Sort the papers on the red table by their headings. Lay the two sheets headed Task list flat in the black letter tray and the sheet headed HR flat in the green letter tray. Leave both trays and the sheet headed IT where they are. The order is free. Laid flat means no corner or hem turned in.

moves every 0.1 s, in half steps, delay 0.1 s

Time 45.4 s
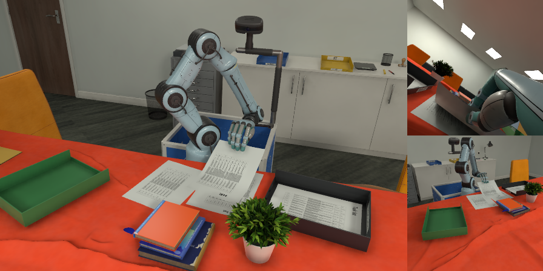C526 R540659551470564429475423441000t518545649i525561650m505561650r485558645l467560630e497562586

R490354481517500493500
R490354478517500493500e365484466
R489354479518500492500e382478476
R489354479518500492500e399472488
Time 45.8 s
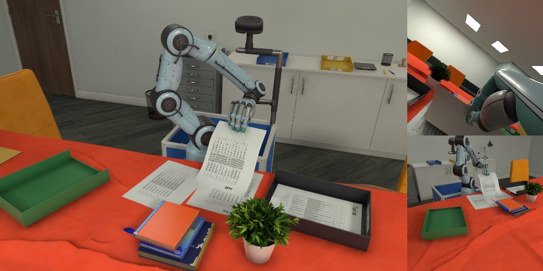C526 R539636548473573437472432433000t518545649i525561650m505561650r485558645l467560630e472557578

R490360481515500492500e415474497
R492380482512500495500e434482503
R495410488510500495500e455490506
R498446493
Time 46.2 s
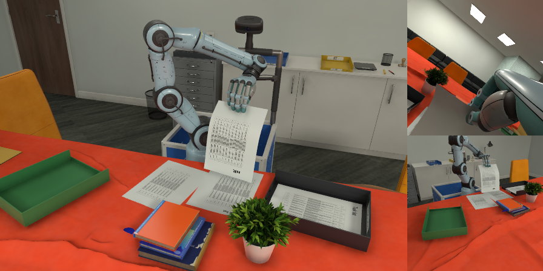C526 R537612545477581446469442425000t518545649i525561650m505561650r485558645l467560630e454553576

hold
hold
hold
hold
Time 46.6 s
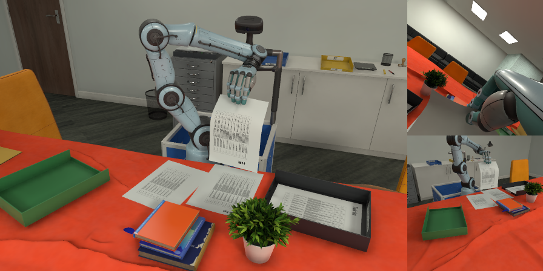C526 R537607545478582448468443424000t518545649i525561650m505561650r485558645l467560630e453553577

R500500500
hold
hold
hold
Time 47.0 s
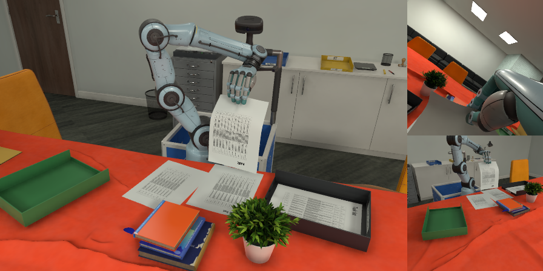C526 R537607545478582447468443424000t518545649i525561650m505561650r485558645l467560630e453553576

hold
hold
hold
hold
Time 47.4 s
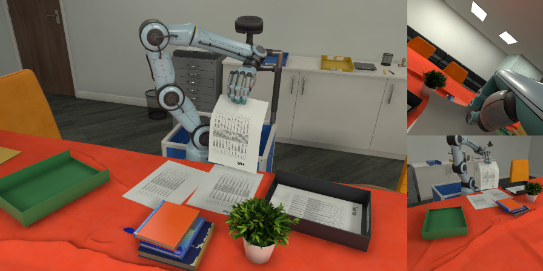C526 R537607545478582447468443424000t518545649i525561650m505561650r485558645l467560630e453553576

hold
hold
R483494483497504500500
R464490463496508502500
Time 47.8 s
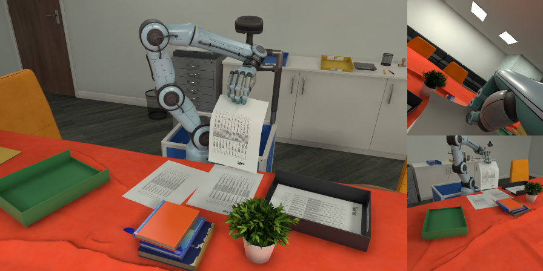C526 R537607545478582447468443424000t518545649i525561650m505561650r485558645l467560630e453553576

R438484437495512503500
R420478419493514505500
R412476412492516503500
R411476414492516503500
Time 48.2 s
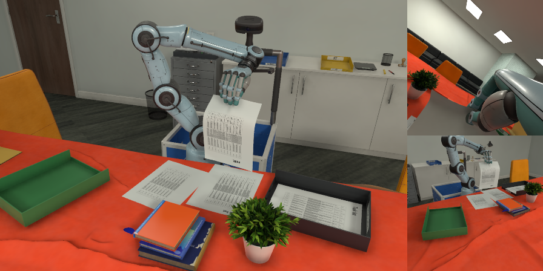C526 R527605534473580447464441428000t518545649i525561650m505561650r485558645l467560630e445556584

R414478419492514503500
R417478425492514503500
R420478427492512503500
R422478431492512503500
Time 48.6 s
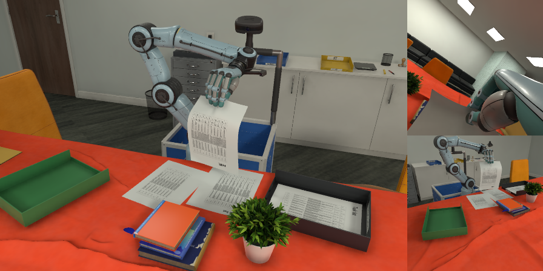C526 R512600519466578447458438434000t518545649i525561650m505561650r485558645l467560630e440561612

R422478434493512505500
R422478434495510503500
R421480436495510503500
R419480437495510503500
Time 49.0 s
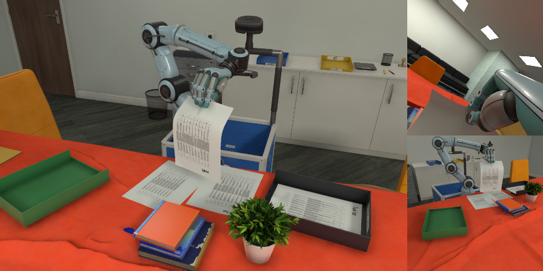C526 R500597510462577448456436437000t518545649i525561650m505561650r485558645l467560630e448562629

R417482440495510503500
R415484442496510502500
R413484442496510502500
R407488442496508502500
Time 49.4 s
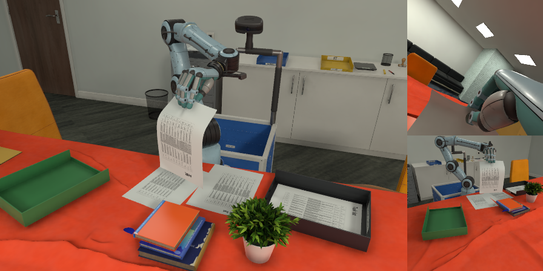C526 R485594498458575449452434442000t518545649i525561650m505561650r485558645l467560630e473560646

R400490444497508503500
R394492444499508502500
R387494446499508502500
R382496450499508502500
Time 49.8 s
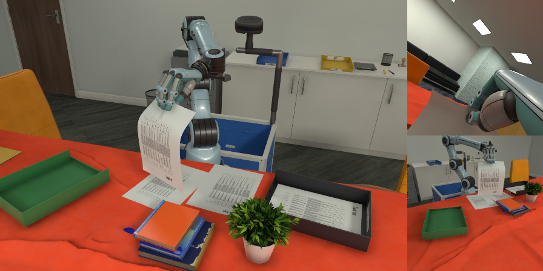C526 R471593490456575451450434444000t518545649i525561650m505561650r485558645l467560630e491557646

R374496453
R365496456497506500500
R359496464
R356498470
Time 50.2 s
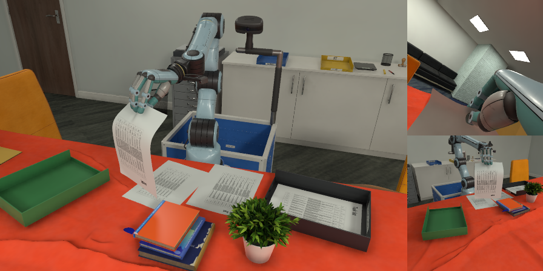C526 R447592482455575452449434446000t518545649i525561650m505561650r485558645l467560630e513551633

R355498477
R354498484499500502500
R356498491500498500500
R358498498
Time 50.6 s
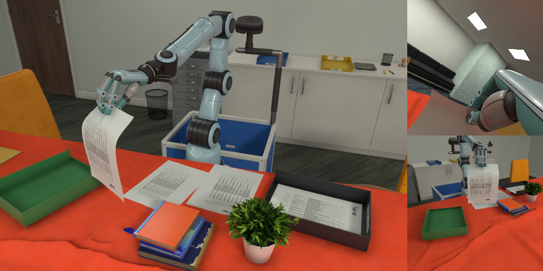C526 R427591478455575451449433446000t518545649i525561650m505561650r485558645l467560630e519549620

R367500503503496500500
R377502507503496500500
R382502511504496498500e471578430
R373500514503496497500e456562426
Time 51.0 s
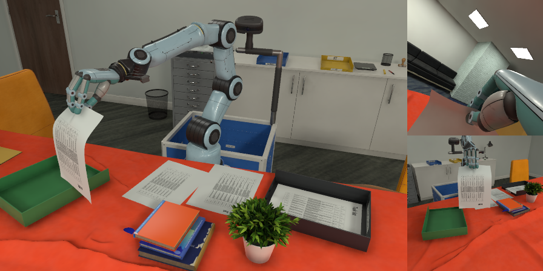C526 R403591479457576451450435443000t518545649i525561650m505561650r485558645l467560630e517560603

R364498516503494497500e438544422
R358496519503492497500
R357496521504492498500
R356496525505490497500
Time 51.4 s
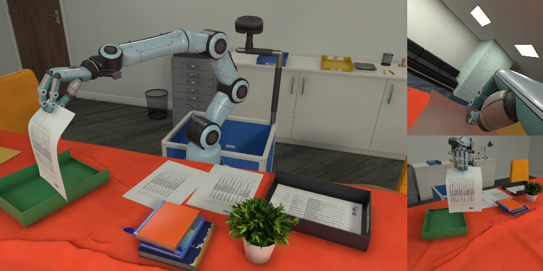C526 R381590481461578452451438439000t518545649i525561650m505561650r485558645l467560630e506565590

R357498526505490497500
R359504528505490497500
R371520525505492497500
R402548521503494497500
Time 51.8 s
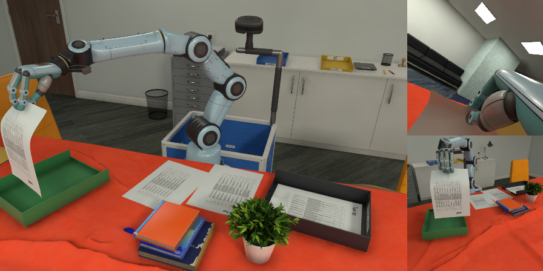C526 R358591486466581452453442434000t518545649i525561650m505561650r485558645l467560630e487566581

R436574513503496497500
R468588506
R488592505
R501592508499502502500
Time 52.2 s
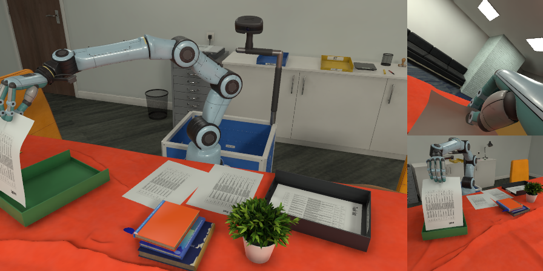C526 R350604487468582453453443432000t518545649i525561650m505561650r485558645l467560630e480571579

R511586518
R528572538497500503500
R542552558496500505500
R553544570493500505500
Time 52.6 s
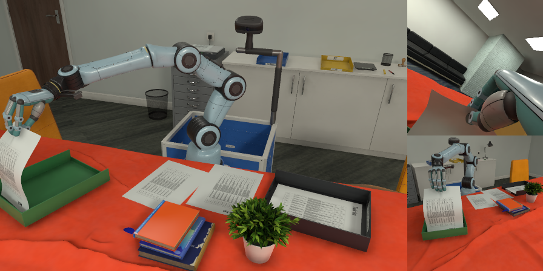C526 R353616492466581452454441433000t518545649i525561650m505561650r485558645l467560630e484577581

R554544574493500505500e567516530
R553548573495500503500e563508526
R551552572495500503500e558498522
R550556568495500503500e551494518
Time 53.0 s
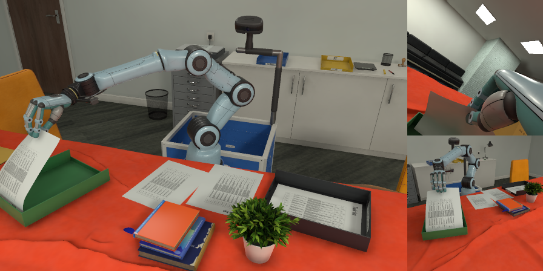C526 R362623504464578448456437436000t518545649i525561650m505561650r485558645l467560630e495579586

R548564566495498503500e545492513
R545568564495498503500e536494510
R544572560495498503500e529496507
R541576557495500503500e520498504
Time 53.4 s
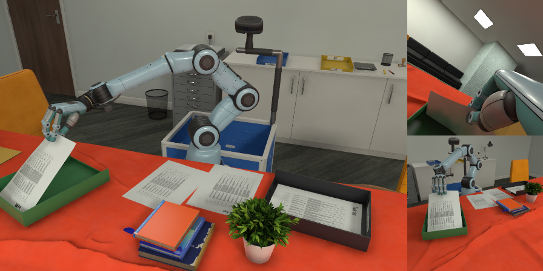C526 R369633514462575446458434438000t518545649i525561650m505561650r485558645l467560630e501579587

R537582551495500503500e510498501
R534584546495500503500e498496499
R529584539495500503500e489496498
R525582535495500503500e479494497
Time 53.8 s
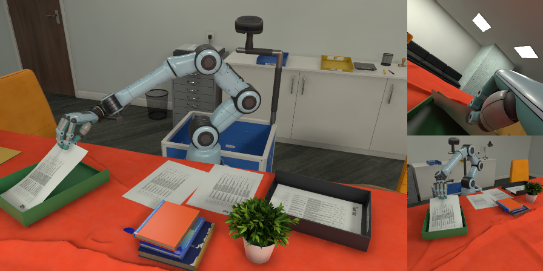C526 R375647523460572443459430441000t518545649i525561650m505561650r485558645l467560630e503579588

R522576530e470494498
R516564524496500502500e473498498
R511550518
R506530511
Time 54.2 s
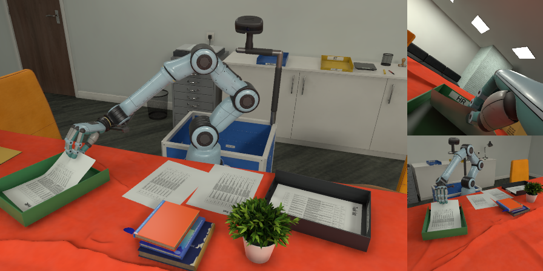C526 R378657527459570441460429442000t518545649i525561650m505561650r485558645l467560630e500578587

hold
hold
hold
hold
hold
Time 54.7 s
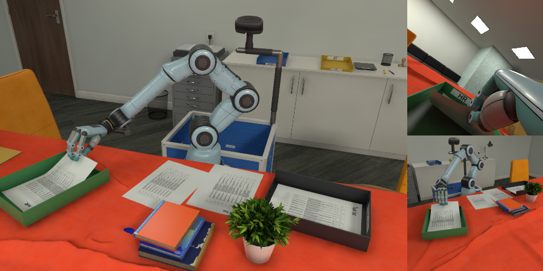C526 R379660527459570441460428443000t518545649i525561650m505561650r485558645l467560630e499579587

hold
Rt500508498i499495499m500498499
Rt500505498i500499499m500501499r500504500l500504500
Rt500501499i500504500m500505500r500508500l500507500
Rt500498499i500506499m500506499r500509500l500510500
Rm500506500r500507500l500506500
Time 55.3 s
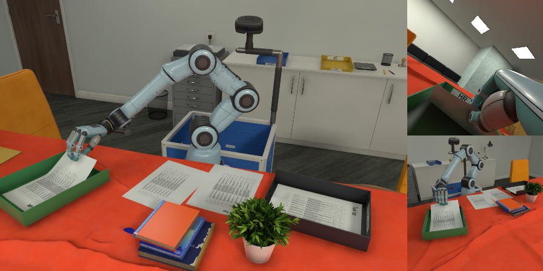C526 R379660527459570441460428443000t518546649i526563650m504563649r485562645l467563630e499579587

Rm500503500l500504500
Ri500501500
hold
Rt500497500i500502500m500502500r500503500l500503500
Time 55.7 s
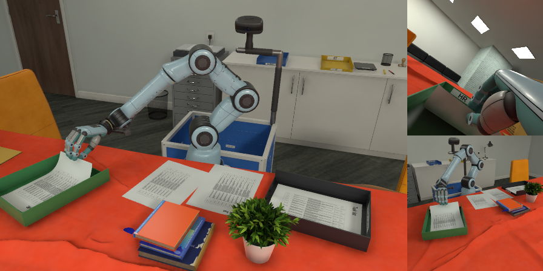C526 R379660527459570441460428443006t518544648i525568649m504568649r485568645l467571630e499579587

R502498501i500503500
Rm500502500
R503496503t500496500i500504500m500504500r500504500l500504500
R505494507t500497500i500502500m500503500r500502500l500502500
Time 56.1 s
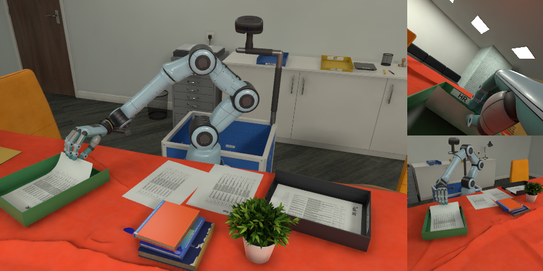C526 R379660528459570441460428443012t518541648i525571649m504570649r485571645l467573630e499579587

R508492512t500495500i500505500m500505500r500505500l500505500
R514490520t500498500i500502500m500502500r500502500l500502500
R520488528t500496500i500504500m500504500r500504500l500505500
R525484535t500498500i500502500m500502500r500502500l500502500
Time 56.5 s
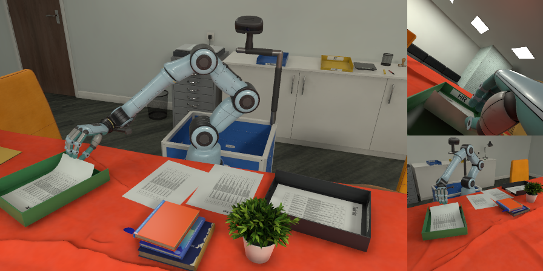C526 R380659530459570441460428443021t518537648i525575649m504575649r485576645l467578630e502578587

R528478541t500495500i500505500m500505500r500505500l500505500
R528466541t500498500i500502500m500502500r500502500l500501500
R526448537500498500500t500495500i500504500m500504500r500504500l500504500
R520440531t500493500i500506500m500506500r500506500l501506500
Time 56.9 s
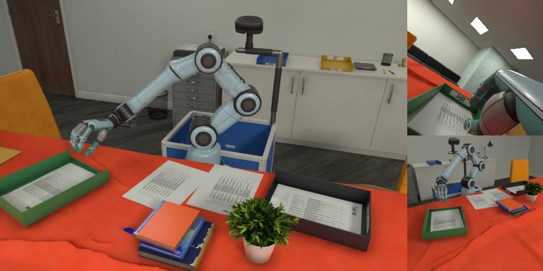C526 R384656535459569441460428443029t517533648i525579649m504579649r485580645l467582630e506577587

R513454519t500492500i500508500m500508500r500507500l501508500
hold
hold
hold
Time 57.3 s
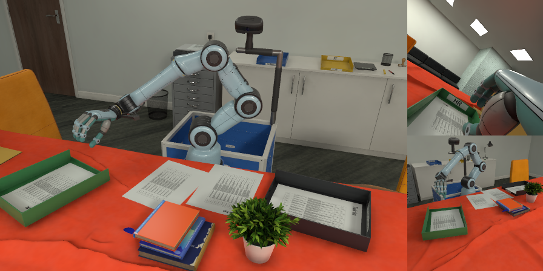C526 R387648539459570441461428443045t517525648i525587649m504587649r485587645l468590630e512574587

hold
R504476501t501499500r500501500l500501500
R512456495t501498500i500501500m500501500r500502500l500502500
R539450468504498498500t500495500i500505500m500505500r500506500l500505500
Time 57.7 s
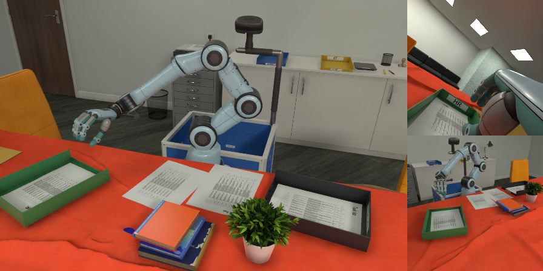C526 R388645539459570441461428443047t518524648i525588649m504588649r485588645l468591630e514574587

R565462435511498496500t500492500i500508500m500508500r500508500l500508500
R585478409515496495500t500490500i500510500m500510500r500510500l500507500
R593492400515496495500t500489500i500510500m500510500r500510500l500510499
R598502400515496495500t500489500i500511500m500511500r500511500l500510499
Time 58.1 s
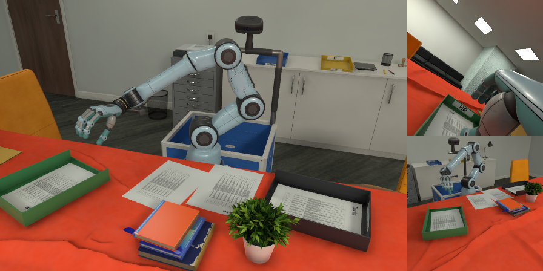C526 R399640527462575445460433437069t518513648i525599649m504599649r485600645l468601630e528573590

R604508403514494496500t500489500i499511500m500511500r500511500l500511498
R610508408514494496500t500489500i499511500m501511500r500511500l500509497
R616510416513494498500t500489500i500510500m501510500r500510499l500508497
R621510426511494499500t500489500i500508500m500510500r500510499l499509496
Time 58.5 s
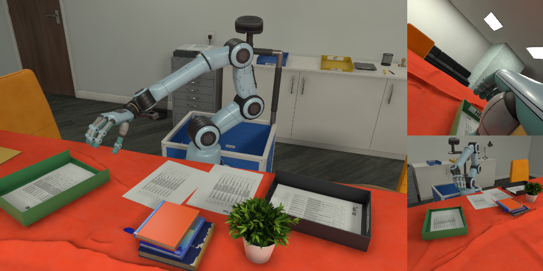C526 R417642512465580451460440431098t518498648i525614649m505613649r485614645l467614627e538575603

R626512432508494499500t500490499i500506500m500510500r500510500l499509496
R624512441508494499500t500493499i500504500m500508500r500507500
R621514450507494501500i500505499r500504500
R616512458506492502500
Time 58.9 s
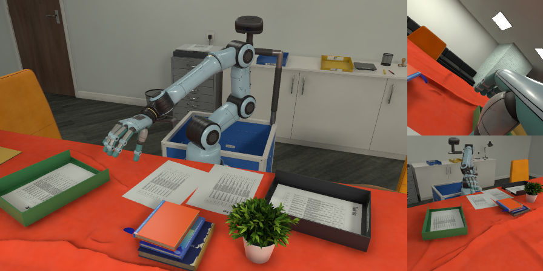C526 R437644501466582454462443427115t517488647i525621649m505624649r485624645l467621624e540582624

R614512464
R609512470503492503500i500501500
R595512477503494503500e422546586
R582510482503494503500e420524563
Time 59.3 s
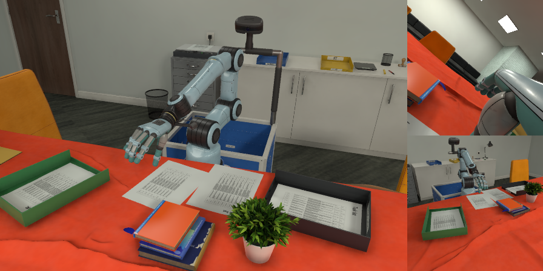C526 R455646496466583455466445424115t518487647i525624648m505624649r485625645l467621624e529592642

R573508487e421508548
R573508490500494503500e416498538
R580510491502494504500e399486531
R589512493502494504500e381474518
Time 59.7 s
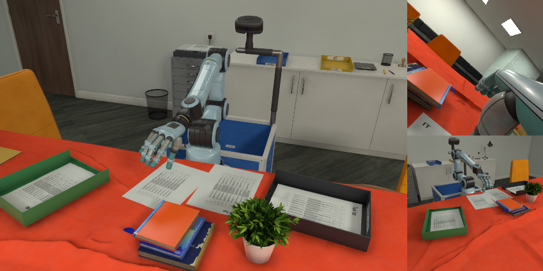C526 R467648494466582455469444423115t518487647i525624648m505624649r485625645l467621624e514593649

R597514495502494504500e368460501
R601512501502492504500e364450482
R601514503502492504500e369440462
R601514509505492504500e377432440
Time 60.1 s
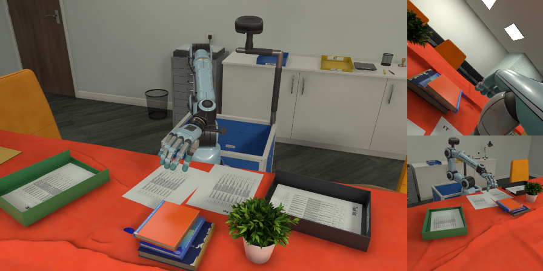C526 R481650494465582454472444422115t518487647i525624648m505624649r485625645l467621624e498588650

R602514515505492504500e387432422
R602516520505494504500
R602516529503494505500
R602516536503494505500
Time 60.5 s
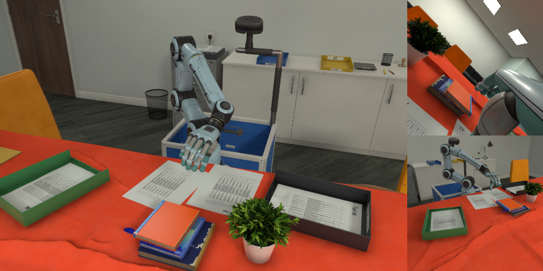C526 R500652497464581454477444420115t518487647i525624648m505624649r485625645l467621624e474577635

R601516543505492504500
R595516552506494502500
R592516562509494502500e457484398
R586516575510494504500e464488399
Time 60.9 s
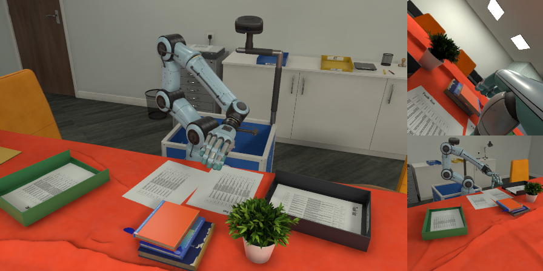C526 R514654504464581453481445419115t518487647i525624648m505624649r485625645l467621624e465574622

R579516586511494502500e473488397
R573516596514496502500e483486398
R565516608514496502500e491486399
R556516618517498502500e498488400
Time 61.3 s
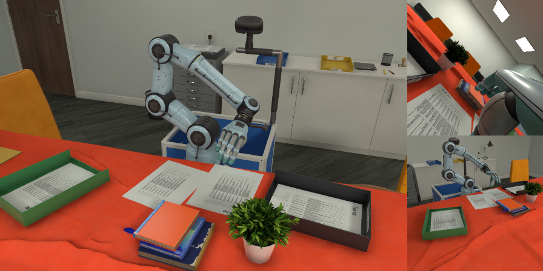C526 R529657520465583456485449416115t518487647i525624648m505624649r485625645l467621624e459571601

R544516629520498502500e504490405
R534514625521500500500e511490414
R524512612520500502500e518490431
R517510587517500502500
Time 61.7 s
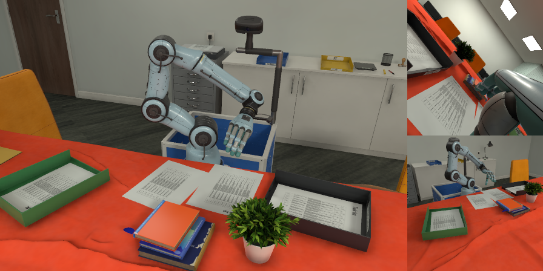C526 R535659538465585462486455412115t518487647i525624648m505624649r485625645l467621624e459570588

R509508553
hold
hold
hold
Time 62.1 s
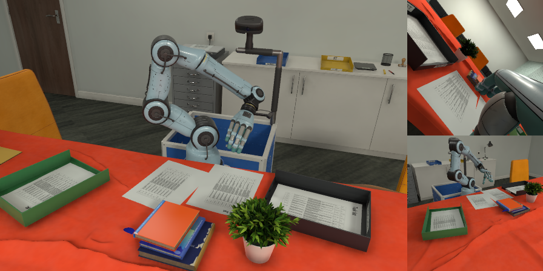C526 R536660547465587466486459410115t518487647i525624648m505624649r485625645l467621624e462569582

hold
R498522496500500500500
R497548492497500500500
R496578486494498500500
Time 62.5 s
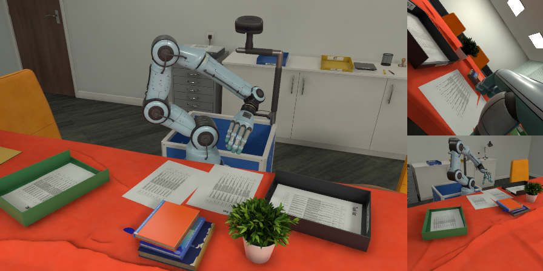C526 R536661547465587467486460409115t518487647i525624648m505624649r485625645l467621624e462569582

R495598485493498502500e559512512
R495602485e562516512
R495594488e559516512
R497574492e546512508
